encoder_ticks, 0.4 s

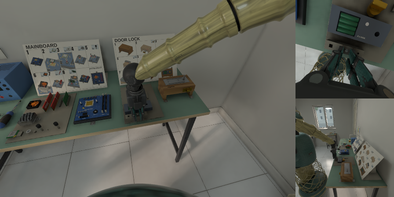R joints 130 8 56 117 121 53 64, 537 129 848, 0 0 -100, 38 -93 0, 19. Torso joints 489. Camera 132 13 1343, 73 12 -68, 16 -99 0
3529,2134,2685,3379,3425,2647,2777,19,489

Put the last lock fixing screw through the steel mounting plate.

3526,2135,2686,3376,3429,2651,2773,0,489
